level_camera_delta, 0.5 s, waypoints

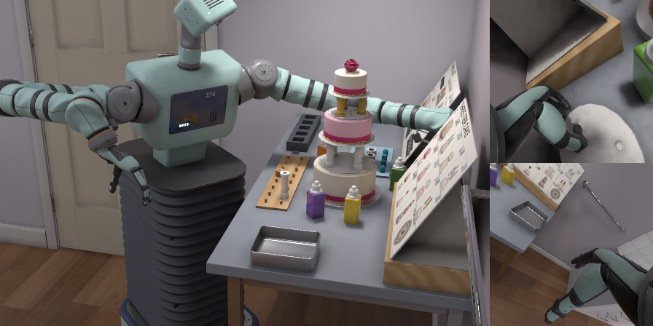R -255 606 1268, 0 100 0, 85 0 -53, 81, tips 13 -10 103, 18 89 104, 3 90 105. L 567 800 1690, -3 97 25, -8 -25 97, 21, tips 13 -16 91, 14 -63 91, 6 -36 62. Base. Camera 813, 0 39 92, 100 0 0

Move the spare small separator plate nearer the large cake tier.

R500500500t500500500i500500500m500500500 L501505501500500499490t501495500i501509500m500500500 B500500500
